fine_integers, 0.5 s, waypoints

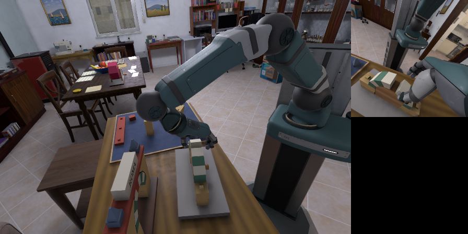R 446 -246 203, -20 -18 -96, -66 75 -1, 57, tips 15 11 125, 21 82 126, 4 83 125. Base. Camera 802 6 589, -62 -58 -53, -64 76 -9
44609,-24626,20307,10083,-27016,1507,5654,1494,1081,12463,2133,8199,12561,364,8272,12542,0,0,0

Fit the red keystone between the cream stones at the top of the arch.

44240,-28853,24307,6040,-27529,3406,5667,1532,1063,12458,2132,8192,12564,371,8336,12539,0,0,10
